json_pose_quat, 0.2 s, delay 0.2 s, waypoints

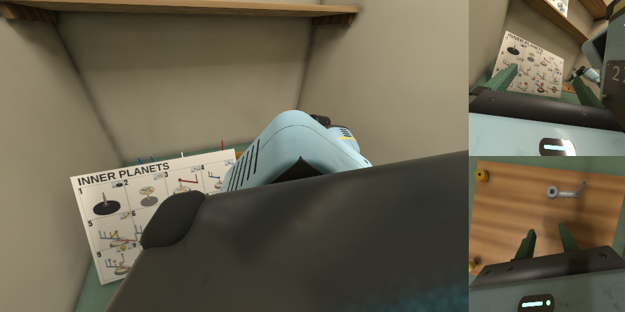R -14 -799 79, 37 -32 -87, -64 -77 1, 45. L 289 -1 181, 15 -94 29, -98 -10 17, 110. Base. Head -80 37. Camera 118 -86 552, 14 -79 -59, -98 -18 0
{"right": {"position": [-0.014, -0.799, 0.079], "rotation": [0.089, 0.910, -0.330, 0.234], "gripper": 0.045}, "left": {"position": [0.289, -0.001, 0.181], "rotation": [0.575, 0.487, -0.342, 0.562], "gripper": 0.110}, "base": [0.000, 0.000, 0.000], "head": [-1.390, 0.637]}

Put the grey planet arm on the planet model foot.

{"right": {"position": [0.002, -0.819, 0.087], "rotation": [0.119, 0.876, -0.397, 0.247]}, "left": {"position": [0.289, -0.002, 0.180]}}
